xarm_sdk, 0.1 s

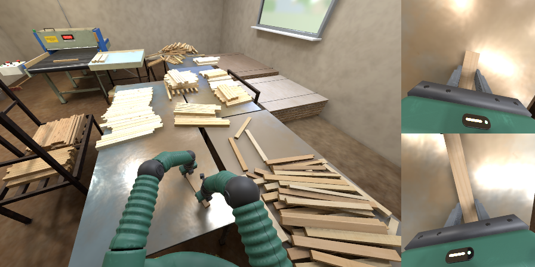R 506 87 21, 15 14 -98, 70 -71 0, 35. L 649 227 21, 15 14 -98, 70 -72 0, 35. Base. Head 12 42. Camera 117 19 921, 73 15 -67, 21 -98 0
right.set_servo_cartesian([506.1, 87.2, 20.9, 180.0, -11.9, 44.5])
right.set_gripper_position(274)
left.set_servo_cartesian([649.1, 227.1, 21.4, 179.9, -11.9, 44.2])
left.set_gripper_position(274)
base.move(0.0, 0.0, 0.0)
head.move(12.0, 41.9)

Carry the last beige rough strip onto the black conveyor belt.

right.set_servo_cartesian([504.8, 84.5, 49.1, 180.0, -11.8, 45.0])
right.set_gripper_position(0)
left.set_servo_cartesian([646.9, 225.2, 49.3, 179.9, -11.8, 44.7])
left.set_gripper_position(197)
base.move(0.0, -0.1, 0.0)
